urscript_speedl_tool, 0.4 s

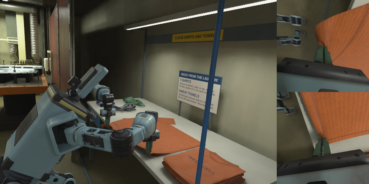R 93 559 1037, 1 100 1, 87 -1 50, 4. L -209 552 1396, 0 100 -1, 87 0 50, 3. Base. Camera 1404, 1 20 98, 100 -6 0

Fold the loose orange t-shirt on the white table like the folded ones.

speedl(in_tool([0.000, -0.104, -0.011, 0.00, 0.00, 0.00]), a=5) # right
rq_move(252) # right
speedl(in_tool([0.002, -0.106, -0.016, 0.00, 0.00, 0.00]), a=5) # left
rq_move(250) # left
set_base([0.000, 0.000, 0.000])
